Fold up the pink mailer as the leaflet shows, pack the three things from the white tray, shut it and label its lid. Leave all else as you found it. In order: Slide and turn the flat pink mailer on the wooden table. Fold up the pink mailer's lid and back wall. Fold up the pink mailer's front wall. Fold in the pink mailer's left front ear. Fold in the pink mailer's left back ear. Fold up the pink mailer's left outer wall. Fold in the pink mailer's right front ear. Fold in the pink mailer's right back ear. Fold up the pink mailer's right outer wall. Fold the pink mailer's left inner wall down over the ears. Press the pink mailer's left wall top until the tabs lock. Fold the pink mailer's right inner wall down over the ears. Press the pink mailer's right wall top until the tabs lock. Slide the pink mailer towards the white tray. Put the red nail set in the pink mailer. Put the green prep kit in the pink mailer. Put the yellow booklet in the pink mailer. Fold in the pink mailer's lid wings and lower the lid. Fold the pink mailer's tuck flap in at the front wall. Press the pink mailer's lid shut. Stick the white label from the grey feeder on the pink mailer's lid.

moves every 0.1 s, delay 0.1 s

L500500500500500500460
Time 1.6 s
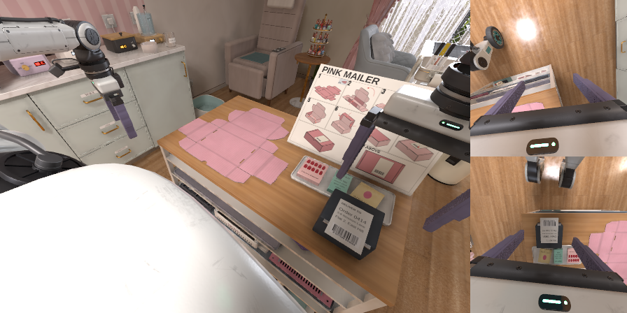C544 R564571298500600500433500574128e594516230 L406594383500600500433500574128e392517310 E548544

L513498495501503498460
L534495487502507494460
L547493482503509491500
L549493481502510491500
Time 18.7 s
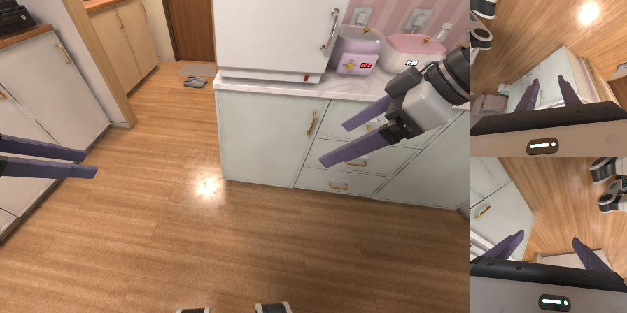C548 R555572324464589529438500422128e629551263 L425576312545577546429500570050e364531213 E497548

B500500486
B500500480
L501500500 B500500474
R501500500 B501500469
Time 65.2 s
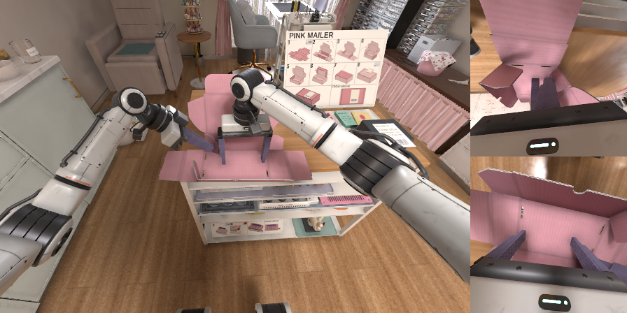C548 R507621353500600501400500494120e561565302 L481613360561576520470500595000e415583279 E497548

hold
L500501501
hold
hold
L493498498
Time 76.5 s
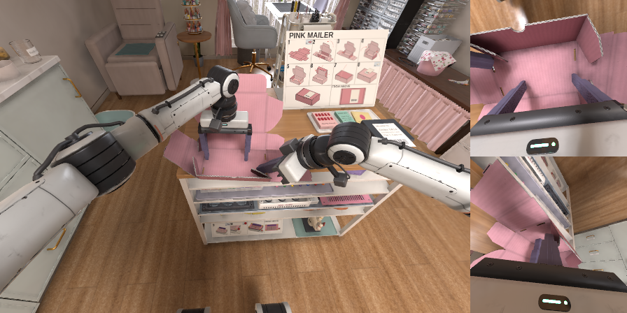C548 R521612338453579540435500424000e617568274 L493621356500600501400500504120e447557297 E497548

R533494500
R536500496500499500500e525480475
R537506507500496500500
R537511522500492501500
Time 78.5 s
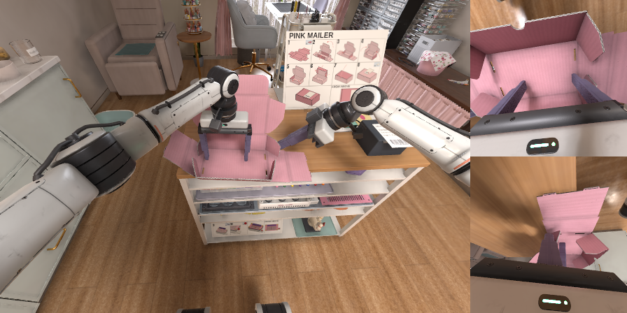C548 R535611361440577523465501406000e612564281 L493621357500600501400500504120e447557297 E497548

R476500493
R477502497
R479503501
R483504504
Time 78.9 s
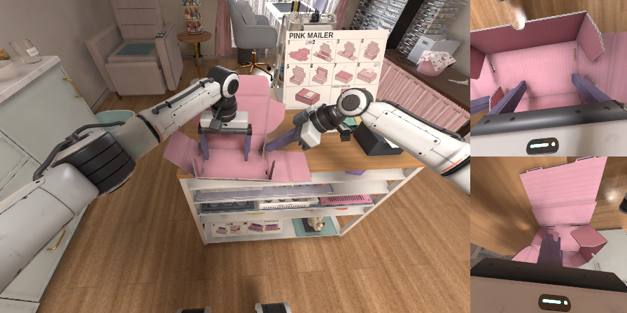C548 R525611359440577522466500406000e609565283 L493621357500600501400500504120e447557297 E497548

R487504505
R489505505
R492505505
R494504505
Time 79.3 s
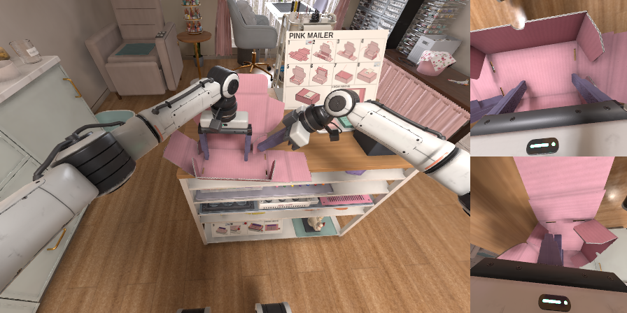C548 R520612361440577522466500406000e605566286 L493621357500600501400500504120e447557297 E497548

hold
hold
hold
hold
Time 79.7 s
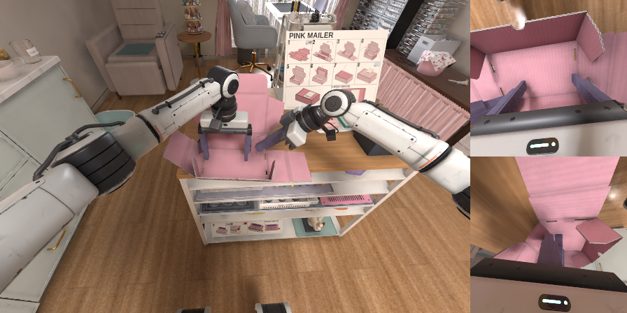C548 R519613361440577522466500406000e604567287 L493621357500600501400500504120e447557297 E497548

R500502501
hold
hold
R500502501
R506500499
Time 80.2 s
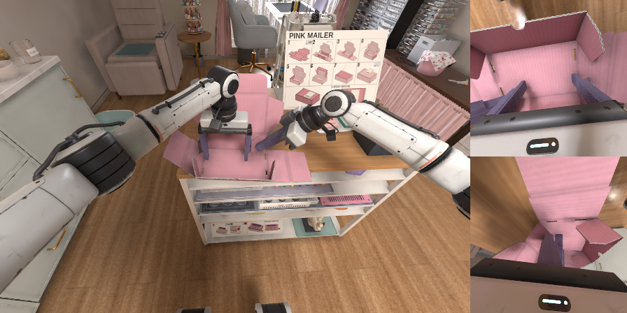C548 R519613361440577522466500406000e604567287 L493621357500600501400500504120e447557297 E497548

R517496494
R529495495
R537498501
R540501498500504501500e524493480
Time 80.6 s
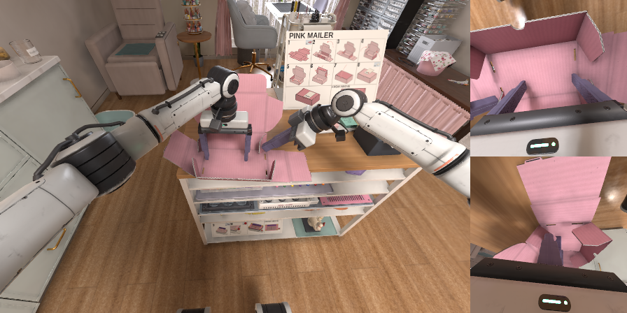C548 R528611360440577522466500406000e611565282 L493621357500600501400500504120e447557297 E497548

R539503484500512501500
R529504468500517500500
R512504457500519500500
R500503452500519501500
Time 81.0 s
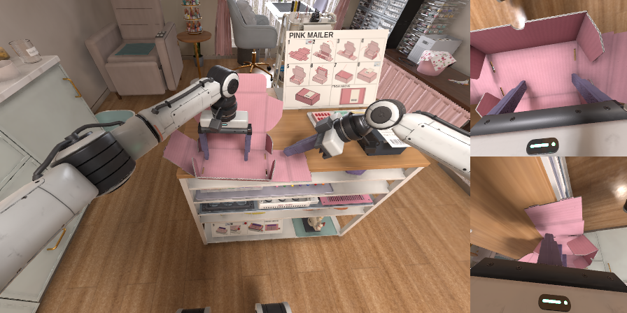C548 R543612350445576534448501415000e626560264 L492621357500600501400500504120e446557297 E497548

R496503450500518501500
R495508453499518501500
R494516460499518501500
R494526477500518501500
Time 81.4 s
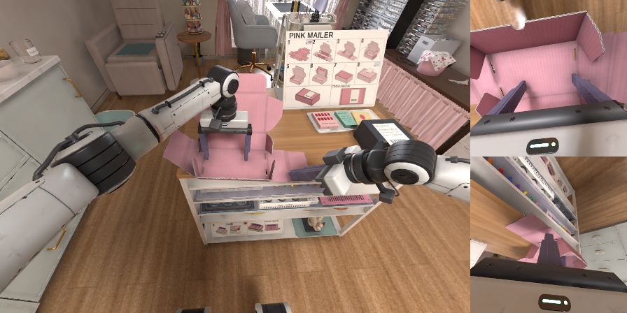C548 R542614329457576549426501433000e632557252 L493621357500600501400500504120e447557297 E497548

R494538501501519501500
R495542522500519501500
R498536534500519501500
R501519530500515500500
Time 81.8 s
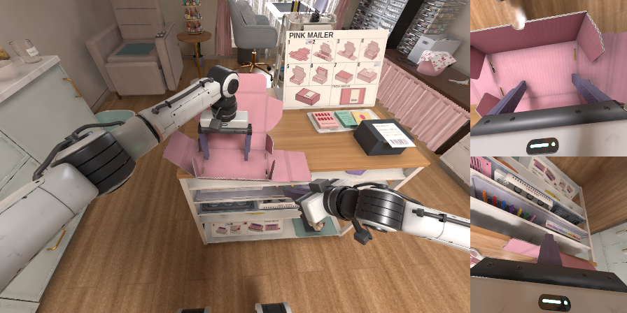C548 R539630331471574560410500457000e623575256 L493621357500600501400500504120e446557297 E497548

R504498515
R506483505
R506477501500500500500
R504477502e506487504
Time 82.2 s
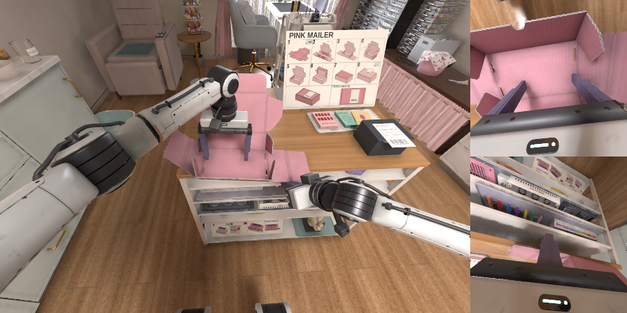C548 R541628336477574563406500466000e622574258 L493621357500600501400500504120e447557297 E497548

R502478503e504488506
R498478504
R495477505 L499510499
R490478506 L499510499499502500500
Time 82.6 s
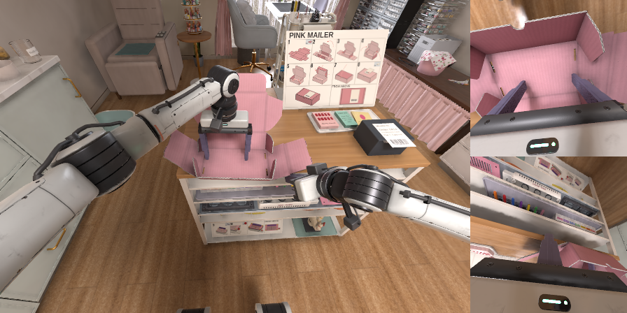C548 R541618336477575562406500466000e623571261 L493621357500600501400500502120e447557297 E497548

R486480507
R483483506
R483486506
R483491504
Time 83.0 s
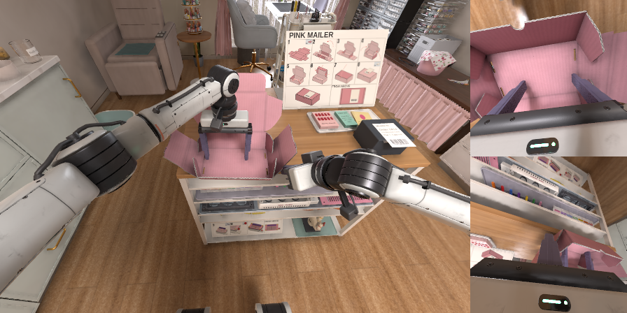C548 R535610338477575563406500466000e617573268 L493621357500600501400500502120e447557297 E497548

R484494504
R487497503
R490499502
R492499501
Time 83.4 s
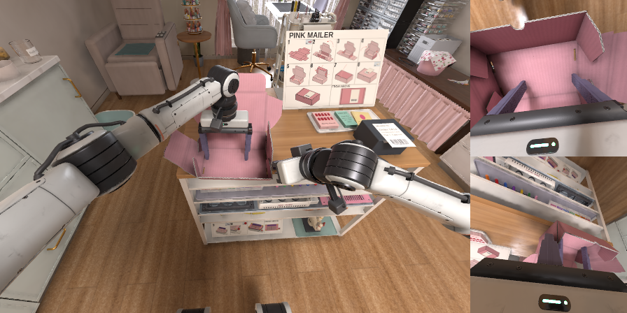C548 R529608339478575563406500466000e612576273 L493621357500600501400500502120e447557297 E497548

hold
hold
hold
hold
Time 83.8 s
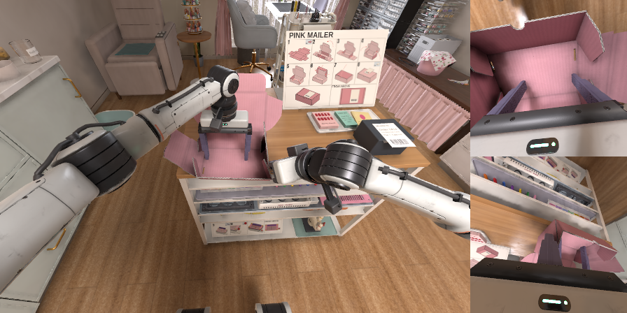C548 R528608339478575563406500466000e611576273 L493621357500600500400500503120e447557297 E497548

R509503500
R520507499
R527517496
R527522493
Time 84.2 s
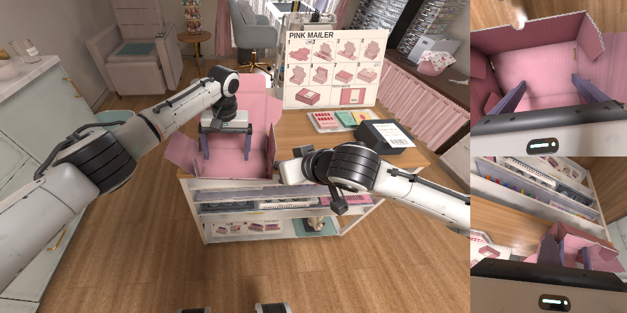C548 R534610339477574563406500466000e618573266 L493621357500600501400500503120e447557297 E497548

R517511488
R505497482
R499490479
R500490480
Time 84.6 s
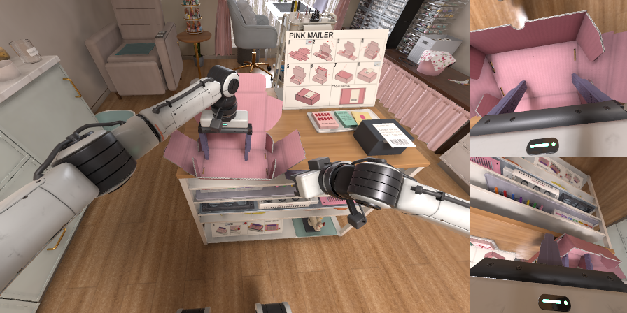C548 R540613332477574563406500466000e624570260 L493621357500600501400500503120e447557297 E497548

R500495488
hold
hold
R501487503e502492505
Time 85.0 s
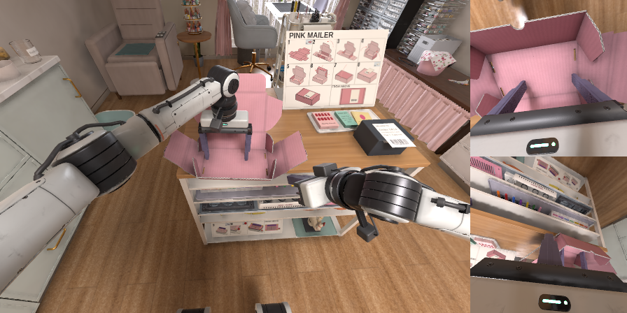C548 R539610328477574563406500466000e625569259 L493621357500600501400500503120e447557297 E497548

R502473505499498499500e504485509
R502470505496489497500
R501471505492480494540
R500472507490476493540
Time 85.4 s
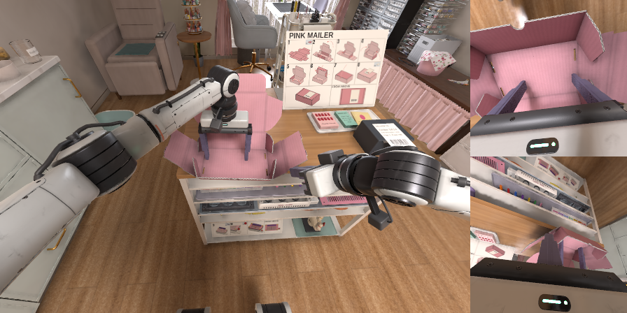C548 R540599329473578557411502455000e627560263 L493621357500600501400500503120e447557297 E497548

R497475511489474493540
R492485517489473493540
R488496522490473493540
R487505524490473492540
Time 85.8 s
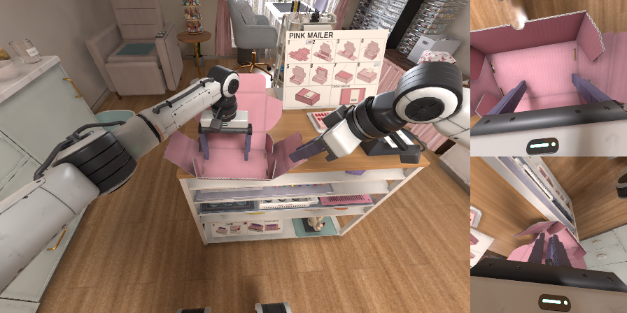C548 R538590335464588531435500424043e618557277 L493621357500600501400500503120e447557297 E497548

R488510525490474492540
R488512525490474492540
R489512525491474492538
R490511524491476493500
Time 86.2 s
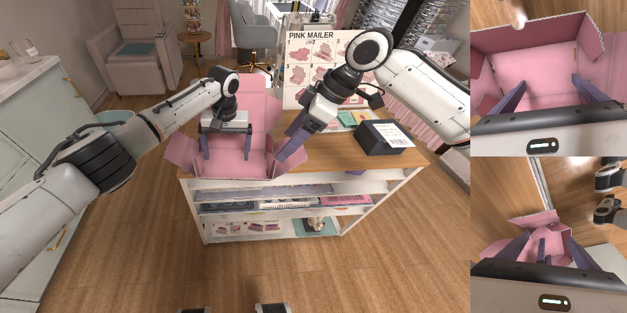C548 R532594345468595501471491405121e599554295 L493621357500600501400500503120e447557297 E497548

R492510523492478493500
R495507516495485494500
R499504508499494497500
hold
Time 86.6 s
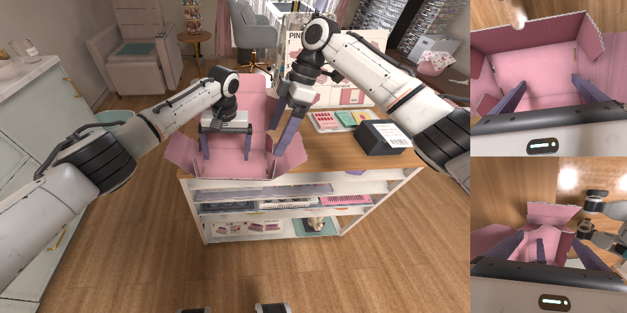C548 R529596353479596483498482402128e582549303 L493621357500600500400500503120e447557297 E497548

hold
R500508502
R500514502501502500500
R500517503
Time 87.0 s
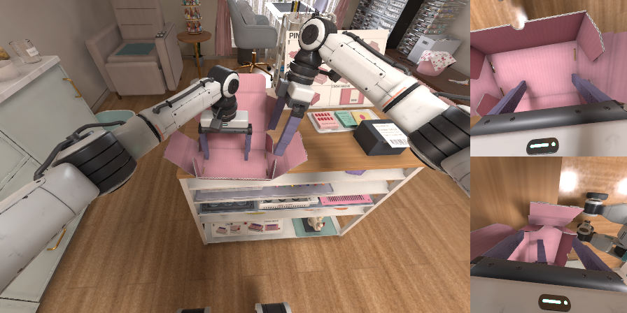C548 R529598353479596484498483401128e583551302 L493621357500600501400500503120e447557297 E497548

R500515502
R499509497
R499504490
R500503487
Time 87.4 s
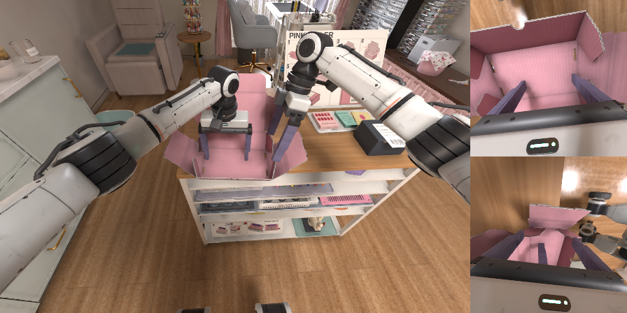C548 R529603353478597485496484401128e585553301 L493621357500600501400500503120e447557297 E497548

R500503488500501500500
R500505493503501500500
R500507499507500499492
R500508501510499499500
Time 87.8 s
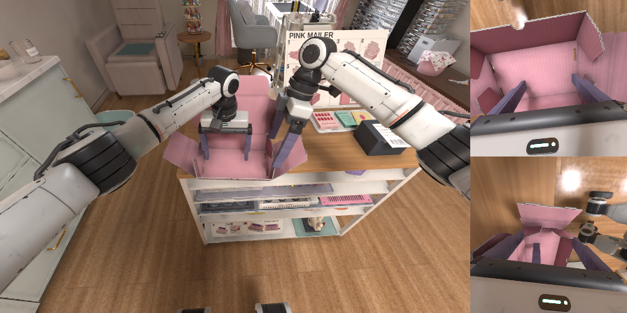C548 R529604349478597491495489401128e591556298 L493621357500600501400500503120e447557297 E497548

R500507501509500500476 L499508498
R500505503505500500500 L499496494
R500506505 L499481490
R500506505 L499469490
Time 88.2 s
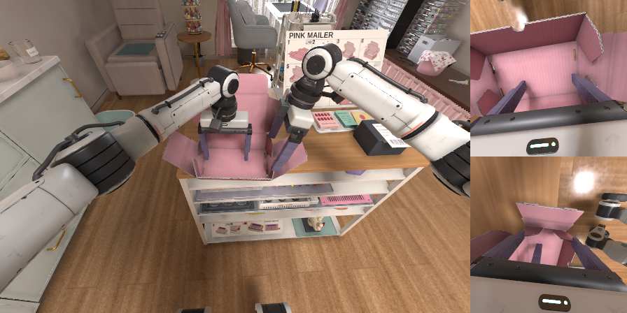C548 R529605349479598501496500400105e594557296 L492619355500600500400500503120e444557297 E497548

R499505504 L500465490
R499505503 L500467490e491486503
L496469490499500500460
L478478492499500500460e474492500
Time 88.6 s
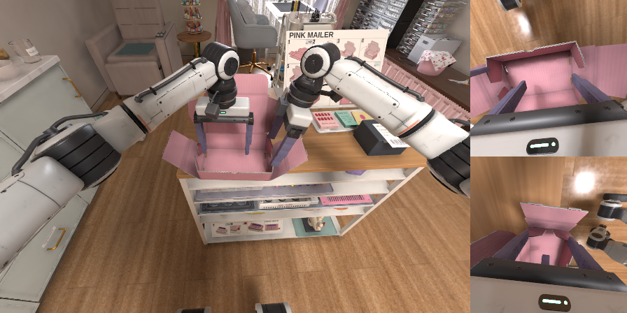C548 R529605351479598501496500400104e593557297 L492604350500600501400500504120e439552298 E497548

L460488494500500498460e453491498
L453494496502498491500e434497489
L455494496504496482460e426510477
L456493496505496476460
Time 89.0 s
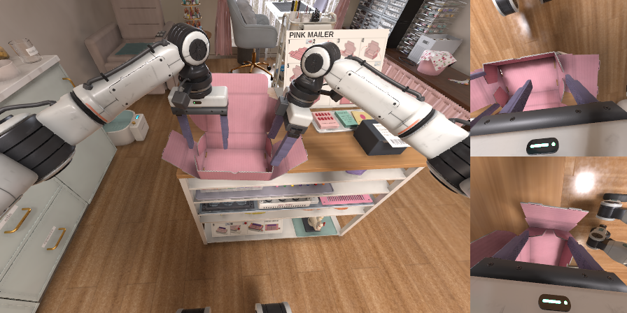C548 R529605351479598501496500400104e593557297 L475598348510599504400510502077e412552293 E497548

L456493497506495474460
L457496499506495474477
L457500501507495474500e454526448
L456504504507495473500
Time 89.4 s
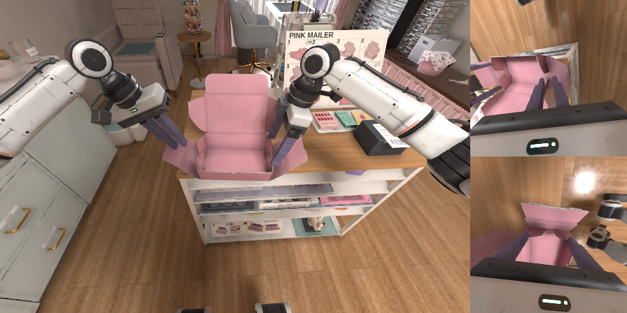C548 R529605351479598501496500400104e593557297 L456595346547587516412548498022e386563272 E497548

L456507505507495473500
L459512505507495474500
L465520505507495475500
R500505500 L480533504505495480500
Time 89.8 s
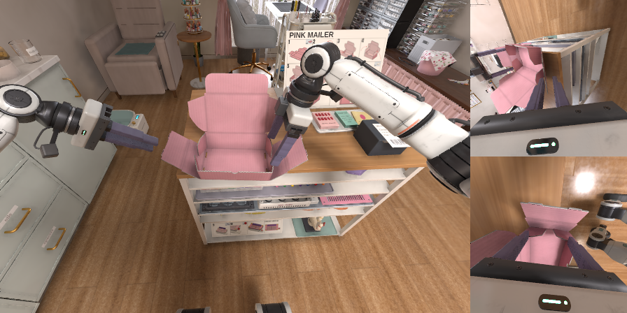C548 R529605351479598501496500400104e593557297 L437599348575559529439579500022e379572253 E497548

L497541502504497487500
L512531500502499494500
L520516499
L523509499
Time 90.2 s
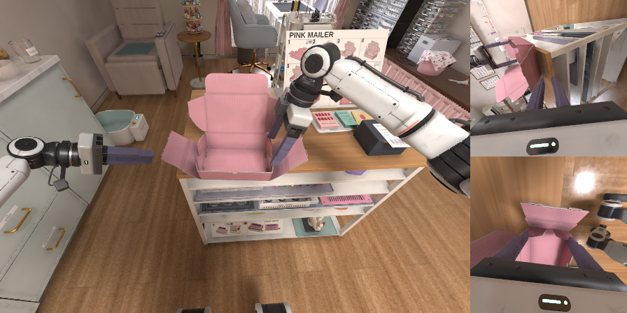C548 R529605351479598501496500400104e593557297 L437613349583543535454589502022e383581250 E497548

L521509499
L513506500
hold
hold
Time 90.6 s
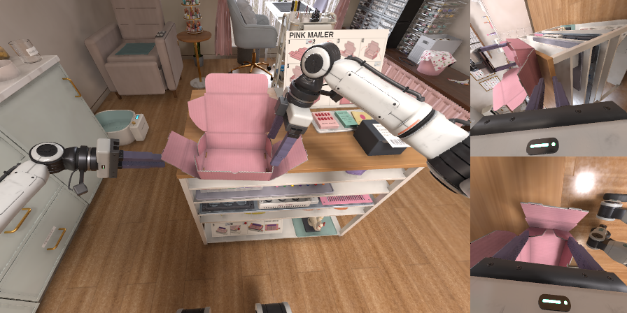C548 R529605351479598501496500400104e593557297 L444615348583544535453588502022e385583250 E497548

hold
R500505499500499499484 L506489496500499500539
R500505498500498499470 L511479492500498500500
R500506498 L508485493
